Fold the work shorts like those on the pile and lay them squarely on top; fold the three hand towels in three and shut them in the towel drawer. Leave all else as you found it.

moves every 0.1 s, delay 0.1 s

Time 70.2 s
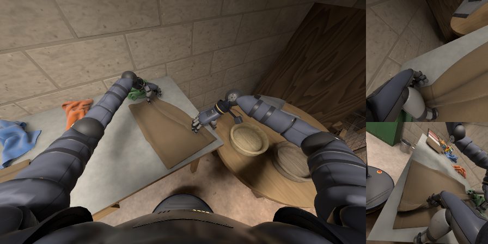C553 R529636340500600500402500482091t515494624i521600626m504600625r487600621l472599605e607587291 L454636400500600500440500420071t515496624i521411625m504411625r488410621l472409608e419589306 E500553

hold
Rm500499500
L501500500
R502501501 L502500501500499501500
R505501503 L504500502
R508500505 L506499504500499500500
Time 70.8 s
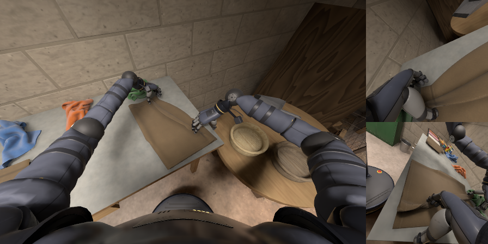C553 R530636340500600500402500482091t515494624i521600626m504600625r487600621l472599605e607587291 L455636401500600500440500420071t515496624i521411625m504411625r488410621l472409608e420589306 E500553

R509500507 L508500505
R510500508i500499499 L509500506500498500500
R511500508 L510500507
R512500508500501499500 L511499507500498500500
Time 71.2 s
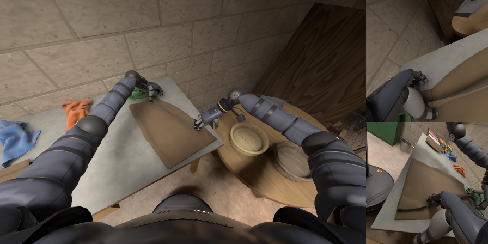C553 R533636343500600500402500482090t515494624i521600626m504599625r487600621l472599605e607587291 L458636403500600500441500419071t515496624i521411625m504411625r488410621l472409608e423588308 E500553

R512501508 L512499507500497500500
R511500508i500500501 L511499507500496500500
R511499508 L512499508500496500500
R510499508 L511499507500496500500
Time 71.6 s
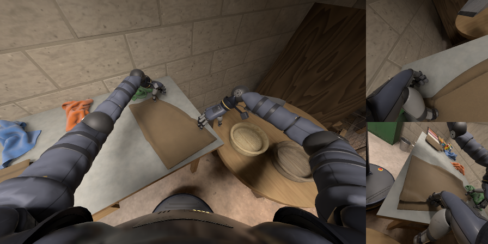C553 R538636346500600500401500483091t515494624i521600625m504599625r487600621l472599605e608586291 L462636406500600500445500417071t515496624i521411625m504411625r488410621l472409608e429585310 E500553

R510499507i500499500 L511499506500496500500
R507499505 L509499505
R505499504 L506499504500498501500
R503500502 L503500502
